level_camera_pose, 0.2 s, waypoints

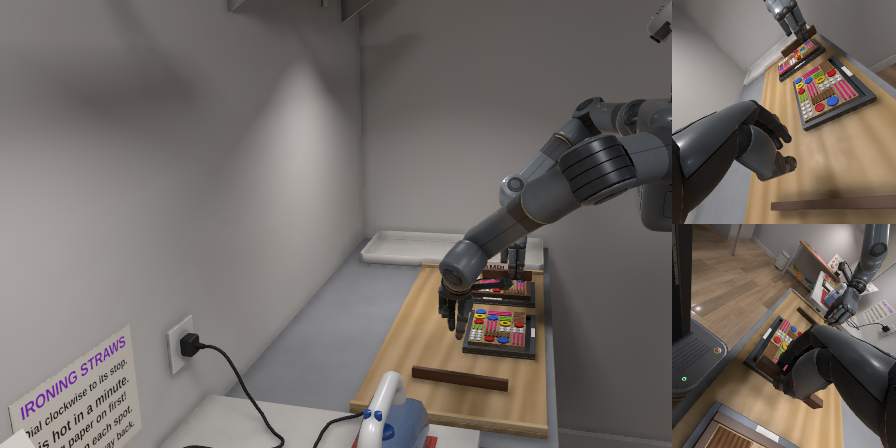R 456 574 1615, 0 100 0, -27 0 -96, 7, tips 17 35 123, 25 59 124, 6 59 124, -14 43 56. L 250 597 1313, -2 100 8, -4 8 -100, 21, tips 17 -28 124, 25 -66 125, 6 -66 125, -13 -40 67. Base. Camera 709, -1 26 97, 100 3 0
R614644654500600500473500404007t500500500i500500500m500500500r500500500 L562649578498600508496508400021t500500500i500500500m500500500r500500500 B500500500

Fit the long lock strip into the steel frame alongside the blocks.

R612648647500600500474500403000t501509497i500495498m500496498 L557650573500600504482504402021t500501500r500500501
